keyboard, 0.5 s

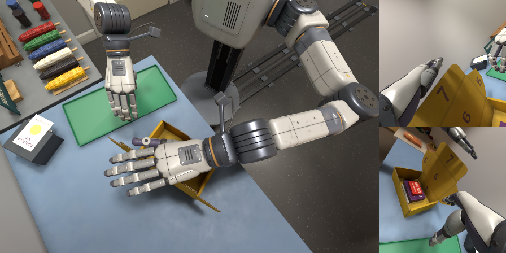R -146 545 292, 2 99 -17, 10 -17 -98, 96, tips 15 -12 123, 21 102 125, 4 106 126, -12 107 122, -28 104 102. L -56 455 81, -50 86 -10, 84 51 18, 30, tips 56 -104 75, 27 -143 97, 4 -153 102, -17 -145 97, -40 -123 85. Base. Camera 1537, 5 93 36, 100 -5 0

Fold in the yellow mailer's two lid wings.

R> a5 r2 w4 q1 L> a11 s4 x1
